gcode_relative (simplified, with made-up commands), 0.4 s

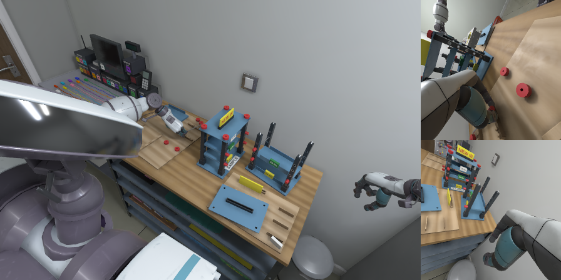R 709 -553 205, 1 1 -100, 74 67 1, 16, tips 22 32 153, 23 84 155, 9 54 92. L 799 332 39, 48 -10 -87, 21 98 0, 3, tips 21 -37 153, 25 -67 154, 9 -54 84. Base. Camera 16 -265 890, 66 34 -67, 50 -86 5

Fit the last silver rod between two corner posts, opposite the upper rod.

T1 G91 G1 X0.0 Y0.0 Z0.0 A0.0 B0.0 C0.0 S16.3
T2 G91 G1 X0.2 Y-0.2 Z26.6 A0.0 B0.0 C0.0 S0.0
T2 M100 (middle) 0.0 0.0 -2.3
